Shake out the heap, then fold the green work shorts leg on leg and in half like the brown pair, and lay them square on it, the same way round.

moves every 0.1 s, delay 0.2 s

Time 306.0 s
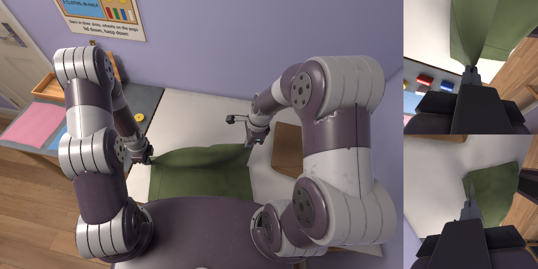C558 R545664343500600499500499400003e547550300 L442693338500600499499499400004e443566329 E500558

R500500502 L500500502
R500500503 L500500503 B498500500
R500499502 L500499503 B496500500
R501498502 L500498502 B495500500
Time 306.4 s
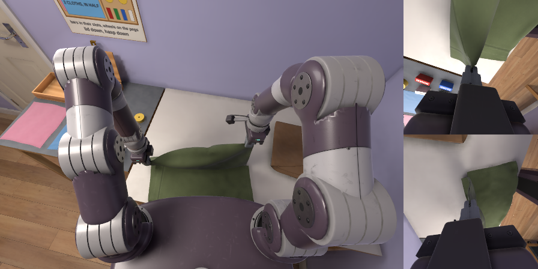C558 R545664343500600499500499400003e547551301 L442693338500600499499499400004e443566330 E500558

R501498504 L500498504 B494500500
R500499507 L501499507 B493500500
R500500509 L501500509 B492500500
R500500509 L500500509 B490500500
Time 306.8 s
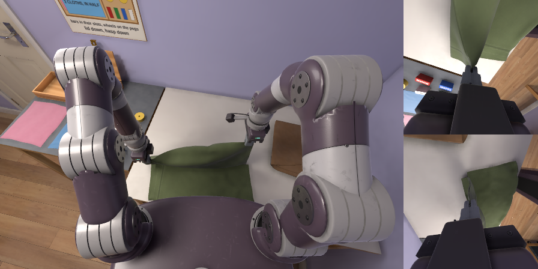C558 R545664346500600499500499400003e547551303 L442693341500600499499499400004e443566330 E500558

R500499510 L500499510 B489500500
R500498510 L500498510 B488500500
R501498512 L500498512 B488500500
R501499512 L500499513 B487500500
